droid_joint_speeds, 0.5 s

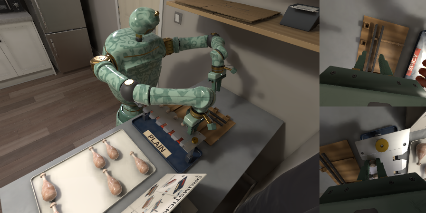R joints 108 9 -83 46 -131 125 -5, 641 -101 181, -4 6 -100, -2 -100 -6, 21. L joints 120 49 -95 106 -122 104 24, 544 231 196, 26 -1 -97, -2 -100 0, 36. Torso joints 243. Base. Camera 865 -545 754, -52 52 -68, 66 75 6

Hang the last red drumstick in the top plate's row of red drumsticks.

[0.03, -0.01, -0.01, -0.03, 0.01, 0.02, -0.03, 0.68, 0.00, 0.00, 0.00, 0.00, 0.00, 0.00, 0.00, 0.67, 0.000, 0.000, 0.000, 0.000]
